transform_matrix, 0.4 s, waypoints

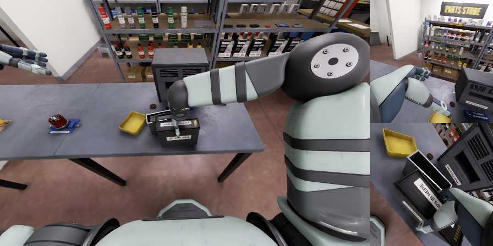R 436 21 132, -29 -2 -96, 95 7 -29, 68, tips 12 4 105, 18 90 104, 3 80 106, -11 80 104. L 454 349 417, 51 -66 -55, -80 -60 -2, 81, tips 13 10 103, 18 -89 104, 3 -89 105, -11 -90 102. Base. Camera 129 0 572, 61 -2 -79, -4 -100 0
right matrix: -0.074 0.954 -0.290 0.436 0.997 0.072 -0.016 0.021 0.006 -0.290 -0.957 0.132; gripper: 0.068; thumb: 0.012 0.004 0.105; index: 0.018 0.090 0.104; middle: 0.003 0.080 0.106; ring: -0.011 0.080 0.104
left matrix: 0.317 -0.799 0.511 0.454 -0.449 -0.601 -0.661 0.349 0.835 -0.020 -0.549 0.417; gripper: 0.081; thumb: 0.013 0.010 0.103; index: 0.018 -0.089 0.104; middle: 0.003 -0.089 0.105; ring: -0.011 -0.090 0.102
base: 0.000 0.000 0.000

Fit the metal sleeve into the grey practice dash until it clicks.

right matrix: -0.082 0.951 -0.297 0.435 0.997 0.079 -0.025 0.021 0.000 -0.298 -0.954 0.132; gripper: 0.032; thumb: 0.016 0.054 0.090; index: 0.021 0.070 0.107; middle: 0.004 0.067 0.105; ring: -0.011 0.068 0.104
left matrix: 0.316 -0.799 0.512 0.454 -0.450 -0.601 -0.660 0.350 0.835 -0.021 -0.550 0.416
